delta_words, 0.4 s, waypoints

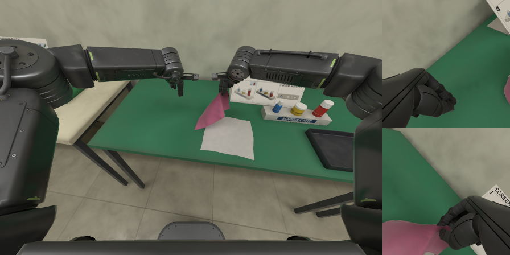R 143 335 500, 0 100 3, 0 -3 100, 0, tips 12 37 102, 21 45 105, 5 50 103, -8 36 47, -18 35 43. L -51 337 499, 0 100 3, 0 3 -100, 0, tips 11 -36 105, 20 -40 105, 6 -45 105, -8 -35 52, -18 -34 48. Base. Head 0 49. Camera 535, 0 75 66, 100 0 0

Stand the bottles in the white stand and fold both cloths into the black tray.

R left 1 down 1 cw 1t502509496i497490496m500498499r500499500l500500500 L right 0 cw 1t501495499i501500500m499501500r500500499l500500499 B500500500
